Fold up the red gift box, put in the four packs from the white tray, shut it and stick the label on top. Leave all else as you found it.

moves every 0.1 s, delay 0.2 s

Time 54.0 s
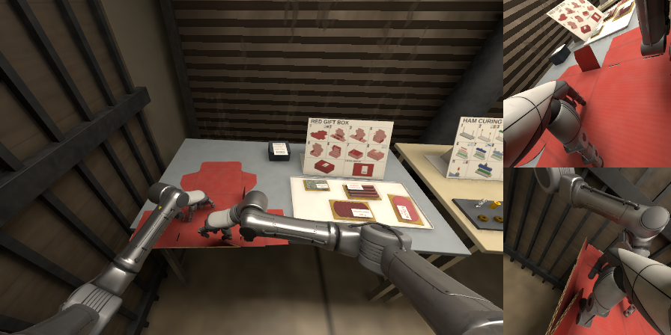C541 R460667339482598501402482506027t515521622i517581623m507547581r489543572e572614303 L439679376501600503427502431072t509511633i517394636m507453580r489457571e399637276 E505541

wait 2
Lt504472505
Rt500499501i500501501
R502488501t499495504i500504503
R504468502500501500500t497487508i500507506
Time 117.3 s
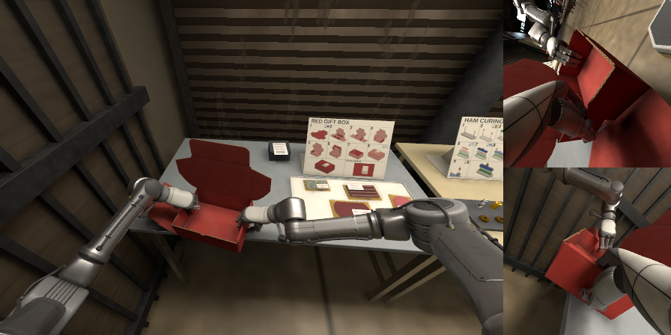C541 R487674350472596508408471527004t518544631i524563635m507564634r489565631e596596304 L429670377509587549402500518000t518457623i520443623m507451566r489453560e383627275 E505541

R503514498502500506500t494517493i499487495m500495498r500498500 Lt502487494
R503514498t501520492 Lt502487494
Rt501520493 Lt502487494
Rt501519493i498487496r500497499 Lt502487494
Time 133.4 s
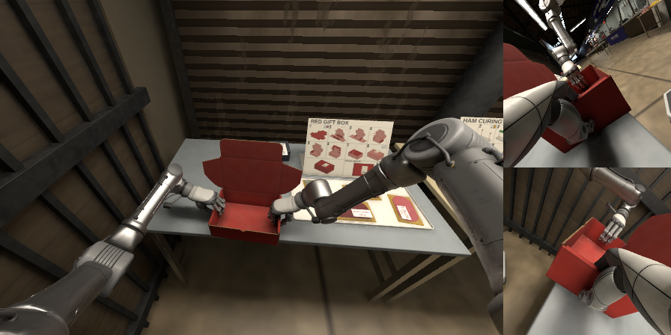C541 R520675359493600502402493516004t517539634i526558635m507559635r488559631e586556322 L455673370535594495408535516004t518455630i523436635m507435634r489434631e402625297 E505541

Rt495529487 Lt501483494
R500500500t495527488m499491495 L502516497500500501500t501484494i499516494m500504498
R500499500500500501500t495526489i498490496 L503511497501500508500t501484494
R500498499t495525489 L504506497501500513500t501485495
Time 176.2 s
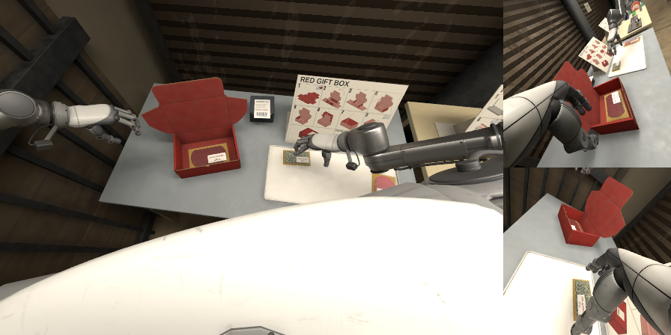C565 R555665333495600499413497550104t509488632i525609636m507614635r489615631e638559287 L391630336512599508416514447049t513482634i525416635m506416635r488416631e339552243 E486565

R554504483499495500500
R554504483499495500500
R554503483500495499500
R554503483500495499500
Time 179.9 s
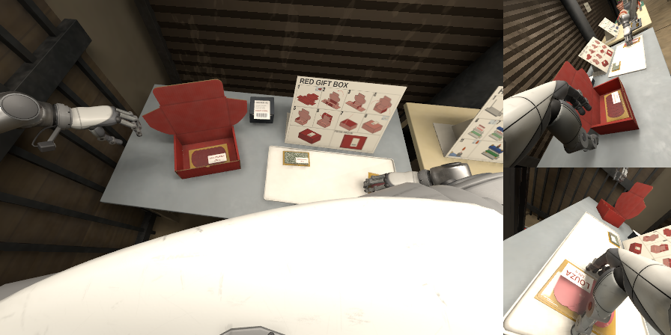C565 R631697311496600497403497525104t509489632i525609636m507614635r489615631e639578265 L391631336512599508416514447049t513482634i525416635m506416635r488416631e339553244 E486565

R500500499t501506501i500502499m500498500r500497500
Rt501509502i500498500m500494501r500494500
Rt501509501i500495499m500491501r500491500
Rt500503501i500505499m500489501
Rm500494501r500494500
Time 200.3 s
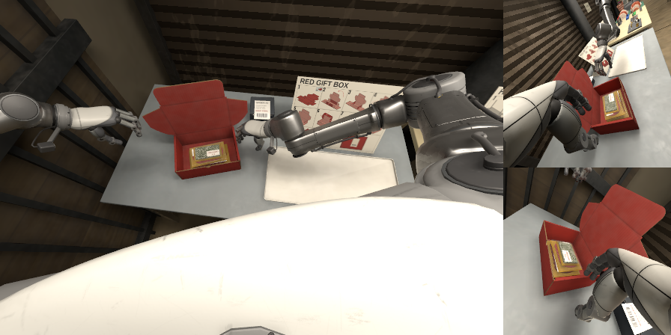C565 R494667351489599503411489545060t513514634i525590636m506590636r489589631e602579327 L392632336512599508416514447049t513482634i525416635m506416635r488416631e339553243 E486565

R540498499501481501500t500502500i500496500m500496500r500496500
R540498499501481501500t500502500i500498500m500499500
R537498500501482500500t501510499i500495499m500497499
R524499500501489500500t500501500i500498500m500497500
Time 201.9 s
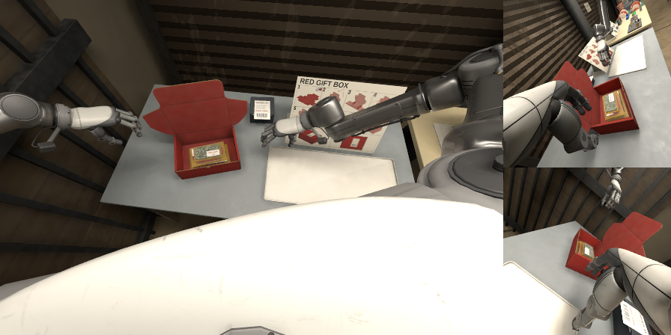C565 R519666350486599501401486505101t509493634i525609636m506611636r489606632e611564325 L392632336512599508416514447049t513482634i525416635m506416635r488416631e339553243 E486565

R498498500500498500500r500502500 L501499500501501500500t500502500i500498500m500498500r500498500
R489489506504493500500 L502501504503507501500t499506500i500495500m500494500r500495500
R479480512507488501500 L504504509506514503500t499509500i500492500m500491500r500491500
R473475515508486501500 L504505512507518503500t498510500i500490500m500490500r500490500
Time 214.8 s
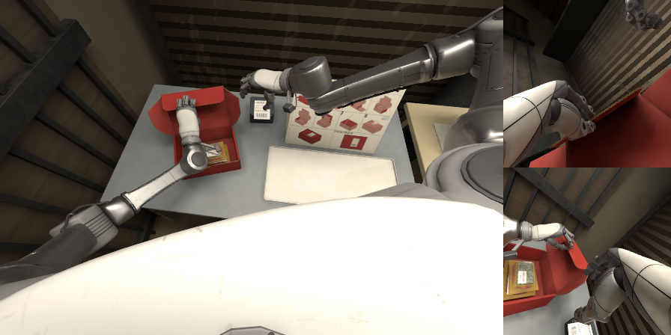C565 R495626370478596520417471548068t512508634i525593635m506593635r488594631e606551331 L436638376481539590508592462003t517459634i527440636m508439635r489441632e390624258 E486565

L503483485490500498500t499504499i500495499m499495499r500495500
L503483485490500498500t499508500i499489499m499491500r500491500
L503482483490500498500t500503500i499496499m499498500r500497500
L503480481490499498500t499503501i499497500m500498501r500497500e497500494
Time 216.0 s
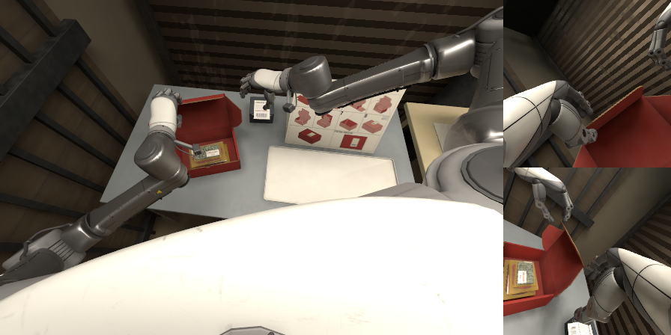C565 R495626370478595520418471548068t512508634i525593635m506593635r488594631e606551331 L428620353491576565502565424037t514475634i525423635m507421635r488423632e369616242 E486565

R499499499 L444505492492516505500t498511500i500490500m500489500r500489500e450438472
R499500501 L445506492492516505500t499509500i500491500r500492500e459438476
R494501506 L448506495492515505500i500495500m500497500e470444483
R484503514 L454505500493514504500e479451494
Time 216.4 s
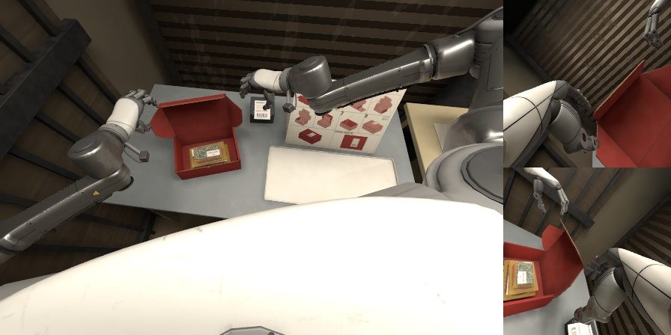C565 R495626370478596520417471548068t512508634i525593635m506593635r488594631e606551332 L406623350499582557479555419064t512488634i525410636m507408635r488409632e348590230 E486565

R477505519 L468506509494513504500
R475505521500499500500e471504518 L486506520495510503500
R476505521e473502516 L504506530496508502500
R478504521 L516506536496507502500
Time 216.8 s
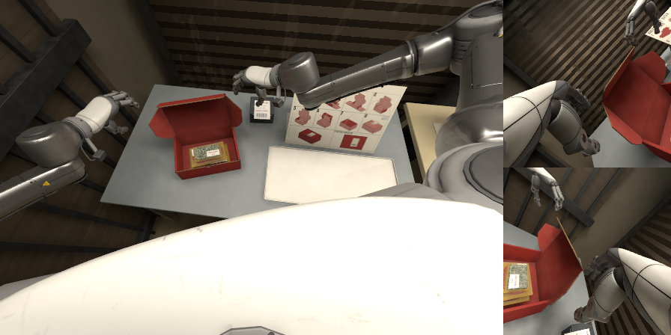C565 R486628378478596519417471548068t512508634i525593635m506593635r488594631e597553338 L392626353504587549461546420067t512491634i525408636m507408635r488408632e342574233 E486565

R478504520 L521506538497506503500
R477503520 L522505539497506503500
R482503514 L517504530498504502500
R491501506 L508500514
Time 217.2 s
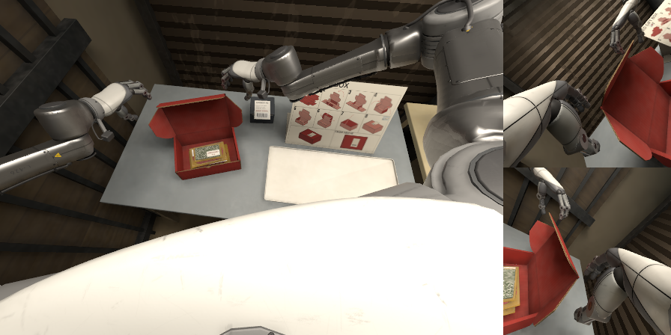C565 R476631387478596519417471548068t512508634i525593635m506593635r488594631e586554343 L399630369506590543452541422067t512491634i525408636m507408635r488408632e345570253 E486565

hold
L501498496
hold
hold
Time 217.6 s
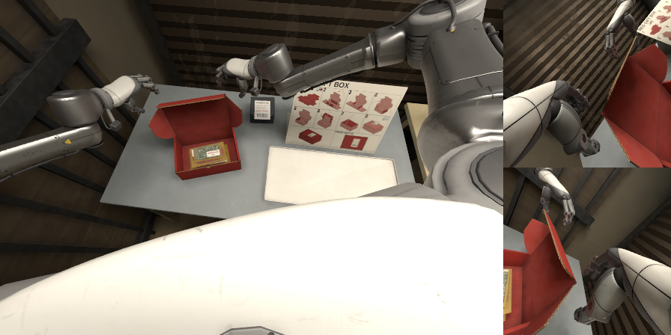C565 R473631388478596519417471548068t512508634i525593635m506593635r488594631e583555344 L401630373506590543450540423067t512491634i525408636m507408635r488408632e347569258 E486565

hold
R502501501 L502501501
hold
R502499500 L502499499
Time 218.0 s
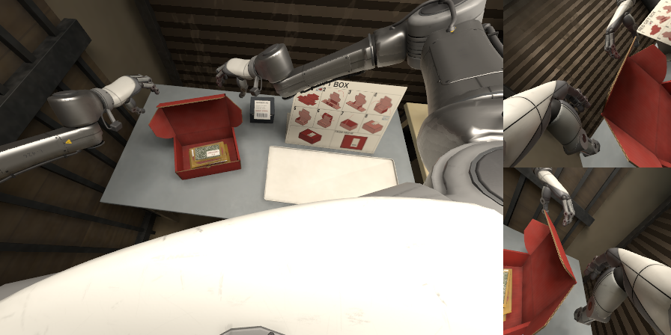C565 R474631388478596519417471548068t512508634i525593635m506593635r488594631e583555344 L401630373506590543450540423067t512491634i525408636m507408635r488408632e347570258 E486565

hold
hold
R502510495500499501500 L501510495500501499500
R502520492500498502500 L501520491500501498500
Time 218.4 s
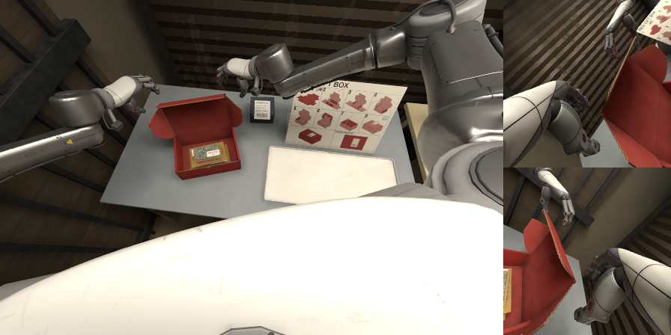C565 R474631389478596520417471548068t512508634i525593635m506593635r488594631e583556344 L401630373506590543450540423067t512491634i525408636m507408635r488408632e347570258 E486565

R502524490500500502500 L501523488500500497500
R500519488500502502500 L503519487500497497500t500499500
R499512485500508503500t500501500 L507512486500491497500m500501500
R498505482500514503500i500499500m500499500r500499500e500520494 L510505486501486497500m499500500r500501500
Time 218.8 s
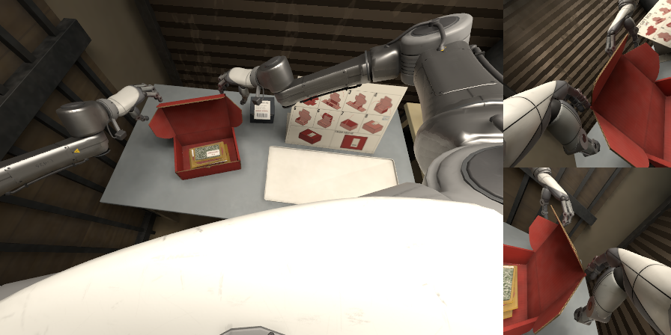C565 R474640385476595519418469548068t512508634i525593635m506593635r488594631e585566341 L402639369509590543452541422067t512490634i525408636m507408635r488408632e348579253 E486565

R497501481499516503500t500504500i500497500 L512500485501484496500t500495500i500503500m500501500r500504500
R496499481500514504500t500501500i500499500 L512500485501485496500t500491500i499505500m500502500r500505500
R495501482500510505500 L512501487502489495500t500488499i499507500m500504500
R494502483500506505500t500499500 L512501488502494494500t500494499i500503500m500502500
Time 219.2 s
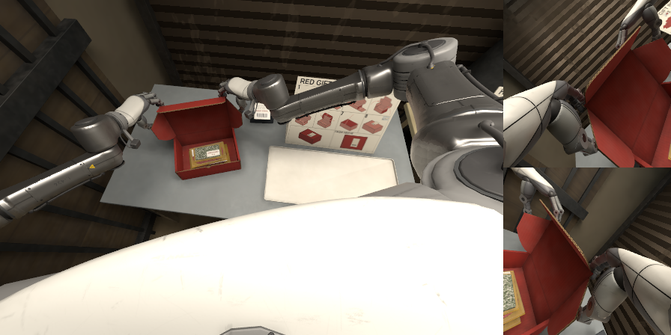C565 R473641379475594524431466564065t512510634i525591635m506593635r488593631e586575338 L406641364505589545472544415061t513486634i525410636m506409635r488411632e352591246 E486565

R494503485500502505500 L513502489501500493500t500496500i500505500m500505500r500503500
R494504486500499505500 L513504489500504494500t500498500r500506500
R495505485500495506500 L513505488500507493500t500499500r500506500
R497507483499493507500 L513507487500510491500i501502500r500505500
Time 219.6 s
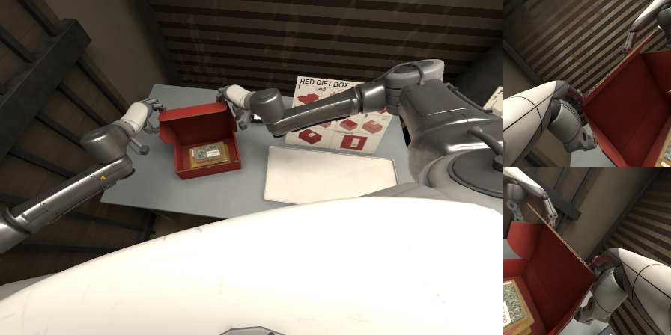C565 R470643372469592525437461567068t512508634i525592635m506593635r488593631e586583334 L410642359511588546479548415051t513481634i524415636m506414635r489416632e354598240 E486565

R499509482498491507500 L511509486499513490500t500499500
R500511482498490508500t500502500e510521482 L509511485498515490500t499500500i501501500
R502513483498490508500t500503500 L507512485497516490500
R504514483497490508500 L505514485497516490500
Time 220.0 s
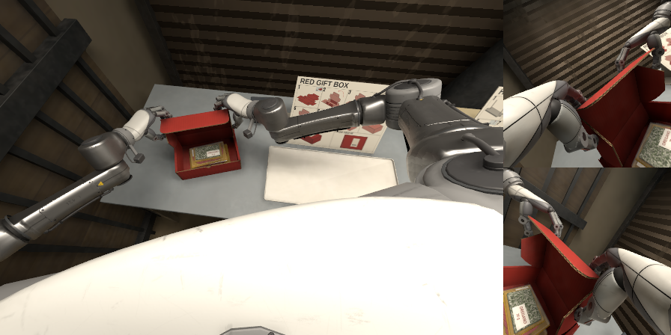C565 R468646365458589518433456560068t512508634i525592635m506593635r488593631e590591328 L415646354531586541471550418051t513482634i524415636m506415635r489420632e354598237 E486565

R504515484497490508500 L504516486497515489500i500501500
R505517485497490508500t500503500 L504517486496514489500
R505518487498491507500 L503517487497512491500
R505518489499492506500t500501500i500503500m500502500r500502500 L502518489498510494500t500499500i500501500e506506511
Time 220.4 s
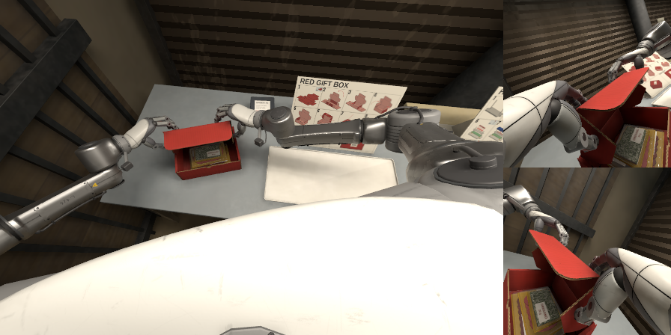C565 R469653358446584508430451551067t512509634i525592635m506593635r488593631e594604316 L418652347552581528461552424052t513483634i525414636m506415635r489420632e352595239 E486565

R505513492499492503500t500499500i500503500r500503500 L501515491498509497500t500499500i500501500
R505506496499492500500i500502500r500501500 L499510494498509499500t500501500i500499500
R504501500499492497500t499496500i500503500m500504500r500504500 L497505498497510502500m500499500r500499500
R504500501499493496500t499496500 L497501500496509504500t500501500m500498500r500498500
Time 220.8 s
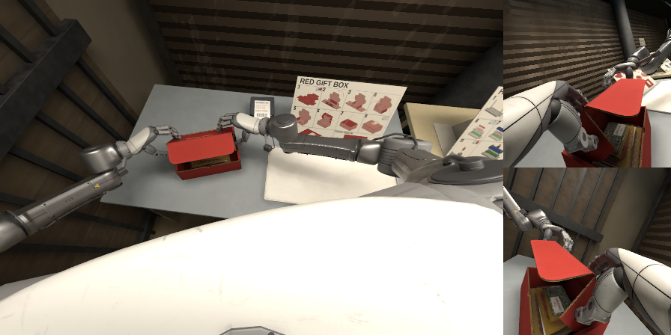C565 R471658355442582499426448543070t512508634i525595635m506594635r488595631e593612308 L418658344560578518454552429054t513483634i525412636m506415635r489420632e354595244 E486565

L498499500497505503500t500501500i500501500
R502498499500499499500 L499499499499502501500t500503500i500499500m500496500r500496500
R501498498 Lt499507500i500495500m500493500r500492500
Lt499509500i500491500m500491500r500486500
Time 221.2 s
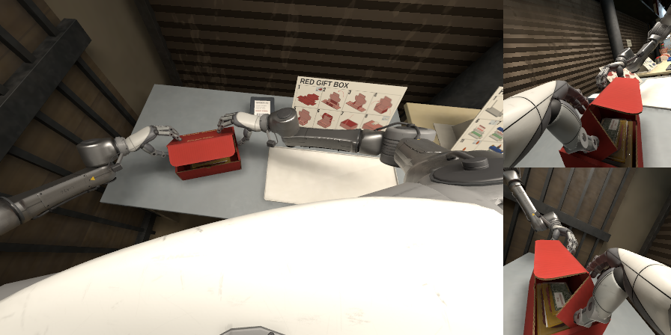C565 R472659355446584495422451539077t511505634i525597635m506598635r488598631e594607312 L417659343559580510446548431058t513485634i525410636m506412635r489418632e352591249 E486565

Lt499507500i500491500r500488500
Li500494499
Li500500499
R500499499 L501498499i500503500
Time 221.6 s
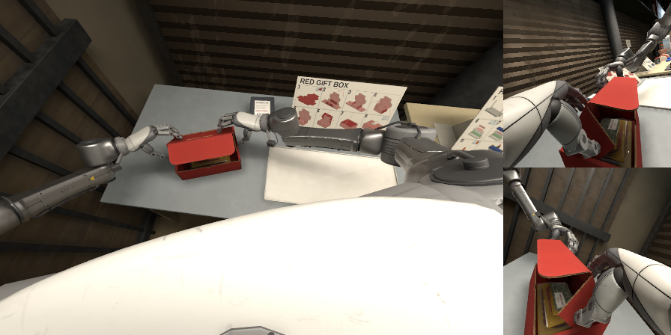C565 R472658355446584495422451539077t511504634i525598635m506598635r488598631e594607313 L417659343559580510446548431076t511494634i525400635m506404635r488404632e353591250 E486565

R500499498
Ri499500500
Li500501500
hold
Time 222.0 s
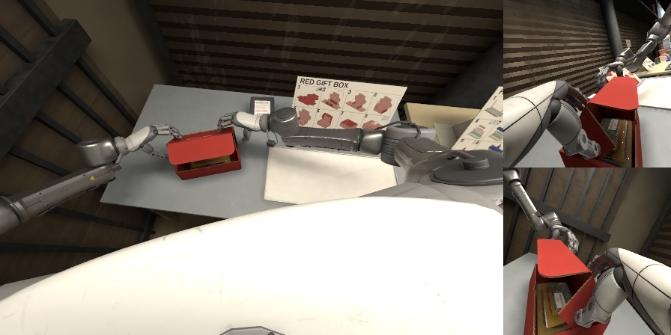C565 R471658355446584495422451539077t511504634i524598635m506598635r488598631e594607313 L417658343559580510446548431075t511494634i525403635m506403635r488403632e352591249 E486565

L501497497498497503500t500498500i500503500m500502500r500502499
Ri501500500 L501493495495491506500t500494500i500503500
L501490494493487508500t500493500i500504500m500502500r500505500
L501490493492485509500t500492500i500505500m500503500r500501500
L501489494491485510500t500503500i500501500m500501500r500499500
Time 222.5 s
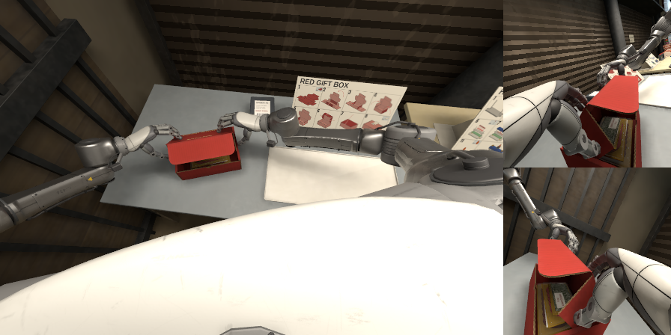C565 R471658355446584495422451539077t511504634i525598635m506598635r488598631e594607312 L417657342553584511450542424070t512491634i525405635m506405635r488405631e349586246 E486565

L501490494491485510500i500499500
L501490495492486510500i500498500m500499500
Ri500499501 L501490494492486509500
L501489494491485509500
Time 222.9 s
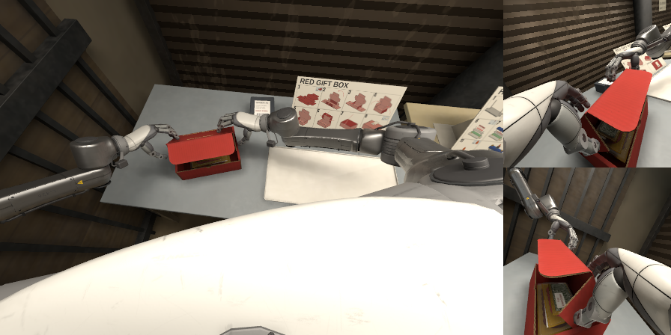C565 R471658355446584495422451539078t511504634i525598635m506598635r488598631e594607313 L416654340539592509463525410069t512491634i525407635m506406635r488405631e345573248 E486565

L501490494491485510500
L501490495491486510500
Ri501498500 L501490495491486510500
L501491495491486510500
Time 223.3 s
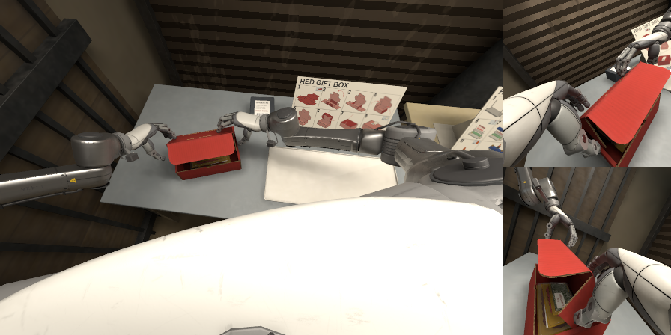C565 R471658355446584495422451539078t511504634i525598636m506598635r488598631e594607313 L416650337525597504482509402070t512492634i525406635m506406635r488405631e344560257 E486565

Ri501498499 L501491494491486510500
L503491495492486510500t500499500i500501500r500501500
L507492496493487509500t500494500i500504500m500502500
L514495499495491507500t500499500i500501500m500501500
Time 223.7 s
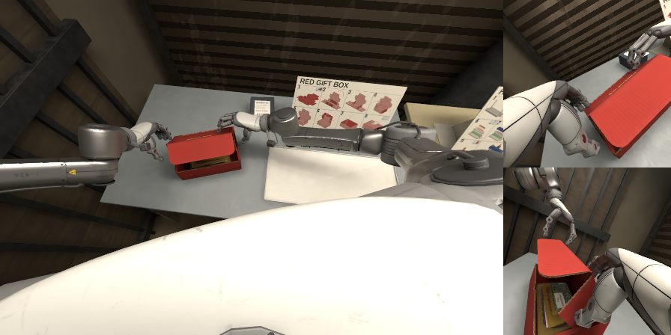C565 R471658355446584495422451539077t511504634i525598635m506598635r488598631e594607313 L415646335512599496503495400070t512492634i525406635m506406635r488405631e347553266 E486565

Ri500498500 L525499502498496503500r500501500e517506529
L533501504501499501500
Ri500498501 L535502505503500501500
L528505503507501500500t500499500i500501500r500501500
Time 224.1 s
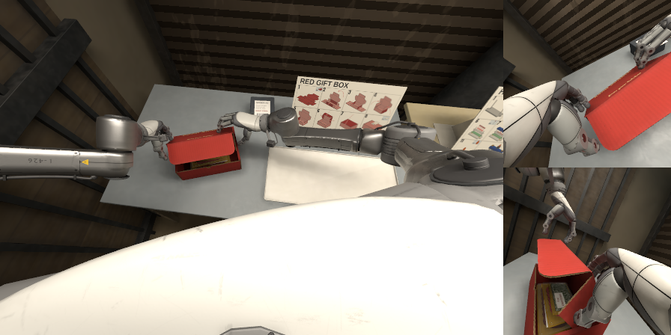C565 R471659355446584495422451539077t511504634i525598635m506598635r488598631e594607313 L422645335505599491515491402067t512491634i525408635m506407635r488406631e353556277 E486565

L516507500512501500500t500493500i500505500m500502500
R504496499 L505510497516500499500t500498500i500502500r500502500e500530488
R511491499i499498500 L501512496519501499500t500494500i500504500m500503500e498533482
R522483500i499498500 L499515497520501499500t500502500i500499500m500501500e499534480
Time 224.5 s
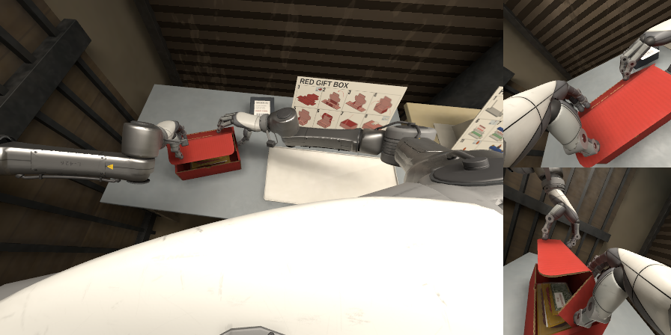C565 R471658354446584495422451539078t511504634i525598636m506598635r488598631e594607312 L431647337504600504515503401062t512487634i525410635m506408635r488407631e355567278 E486565

R535474502i500501500 L499518500519501499500
R538473503 L499520502516501499500t499504500i500498500
R530479501 L499520504510501500500
R517487500 L498520505506501500500
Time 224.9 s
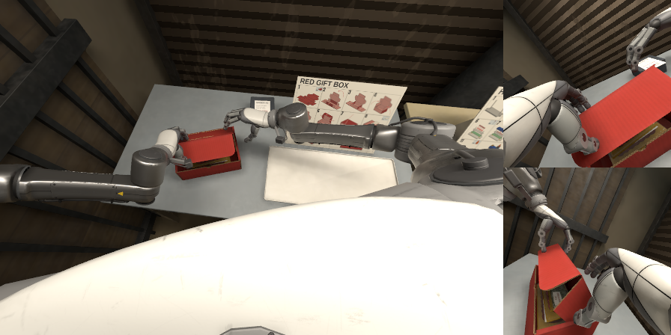C565 R483650356446584496422451539077t511504634i525597636m506598635r488598631e606598311 L431654338506595530514529405062t512488634i525410635m506410635r488409631e356580271 E486565

R507495501 L498520503506501500500t500500499
R501499500 L498519499508501499500e505517493
L499517495510501499500t500498500e505517492
L500515492510502500500
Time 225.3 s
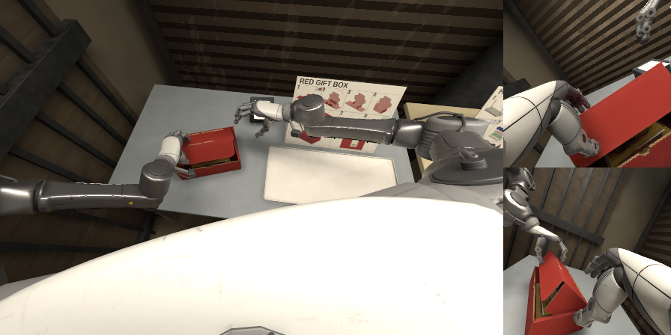C565 R489646356446584496422451539077t511504634i525597636m506598635r488598631e609595310 L431661340506592540513539409066t512491634i525409635m506410635r488409631e358587268 E486565

L501515490510502500500t500497500
L501512490503501500500t500499500i500499500m500499500r500499500
L501508491492498500500
L502504492484497501500t500500501i500499500m500499500r500498500
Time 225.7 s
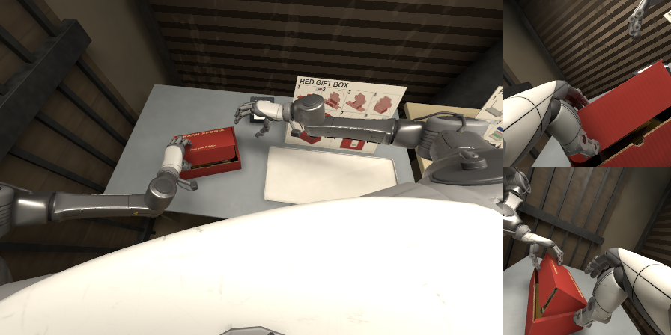C565 R489646356446584495422451539077t511504634i525597636m506598635r488598631e609595310 L431667337507585552511551414067t512491633i525408635m506408635r488409631e360594264 E486565

L503504492481497502500e500487515
L502502493484498502500m500502499r500499500
L501501495m500504499
Li500502500m500506499
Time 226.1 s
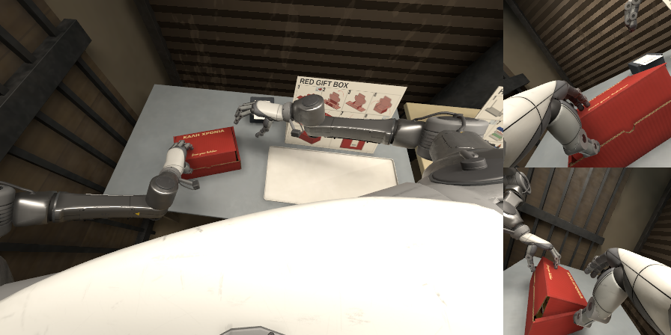C565 R489646356446584495422451539077t511504634i525597636m506598635r488598631e609595310 L432670334505595532514531406072t512491634i525405635m506402636r488406631e359590268 E486565

L500500497499500500500m500507500
Li500503500m500507500
Lm500508500
hold
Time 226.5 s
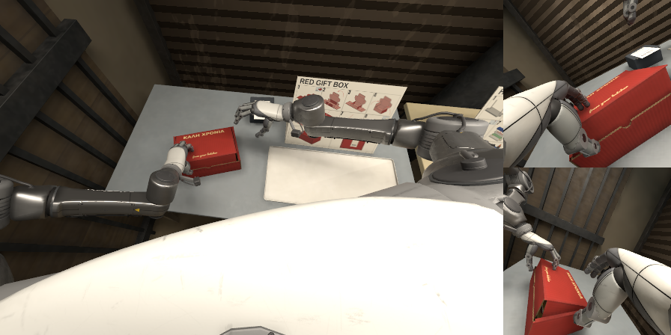C565 R489646356446584495422451538077t511504634i525597636m506598635r488598631e609595310 L432670333504596528514527405071t512491634i525406635m507403635r488406631e360589269 E486565

Lm500508500
R499499498
Li500499500m499508500
Li500499500
